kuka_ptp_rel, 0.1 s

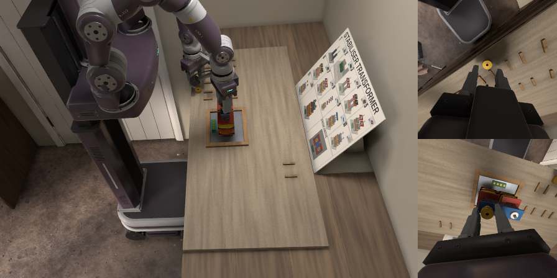R joints -6 9 38 103 1 30 -19, 385 -155 171, -1 0 -100, -41 91 1, 34. L joints -27 7 60 106 1 7 161, 277 76 75, 0 0 -100, 71 71 0, 40. Torso joints 813. Base. Camera 411 -958 1007, -7 62 -78, 100 1 -9

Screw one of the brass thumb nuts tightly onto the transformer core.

R: PTP_REL {A1 0.04, A2 0.03, A3 0.05, A4 -0.02, A5 0.19, A6 -0.12, A7 -11.92}
